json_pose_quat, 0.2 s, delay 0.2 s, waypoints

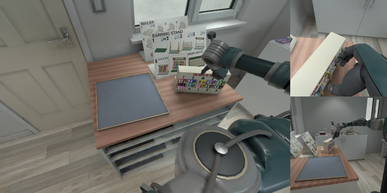R 193 -694 1006, 39 -28 -88, -72 -69 -11, 50, tips 15 15 125, 24 79 125, 6 79 125, -10 40 66, -22 39 60. Base. Head -50 48. Camera 100 -67 1421, 43 -51 -74, -77 -64 0
{"arm": {"position": [0.193, -0.694, 1.006], "rotation": [0.048, 0.885, -0.392, 0.244], "gripper": 0.050, "thumb": [0.015, 0.015, 0.125], "index": [0.024, 0.079, 0.125], "middle": [0.006, 0.079, 0.125], "ring": [-0.010, 0.040, 0.066], "little": [-0.022, 0.039, 0.060]}, "base": [0.000, 0.000, 0.000], "head": [-0.872, 0.833]}

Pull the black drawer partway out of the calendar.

{"arm": {"position": [0.134, -0.717, 0.956], "rotation": [0.093, 0.867, -0.408, 0.271], "thumb": [0.015, 0.014, 0.125], "middle": [0.006, 0.078, 0.124], "little": [-0.021, 0.039, 0.060]}, "base": [0.000, -0.001, 0.000], "head": [-0.865, 0.834]}
